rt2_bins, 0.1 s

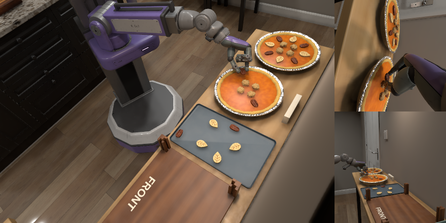R 638 321 905, 65 -30 -70, 41 91 -1, 2, tips 14 33 122, 16 65 122, 7 34 81, -8 30 74, -17 31 66. Base. Camera 1094 -153 1543, -57 17 -80, 49 85 -17

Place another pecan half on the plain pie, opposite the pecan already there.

0 128 128 128 128 128 128 254 128 128 128 128 128 128 128 128 128 128 128 128 128 128 128 128 128 128
